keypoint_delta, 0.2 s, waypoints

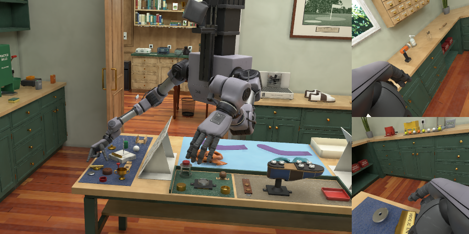R -445 856 2001, 11 73 -67, -99 8 -8, 69, tips 15 -13 123, 25 100 126, 5 43 74, -11 40 66, -27 38 59. L 94 409 1047, -17 98 8, 58 4 81, 96, tips 15 12 123, 26 -105 124, 5 -106 125, -16 -106 122, -40 -102 103. Base. Camera 906, 1 27 96, 100 -3 0

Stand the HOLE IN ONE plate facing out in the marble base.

R500501501503499499494500499t500500500i500504499m500500500r500500500l500500500 L500500500 B500500500
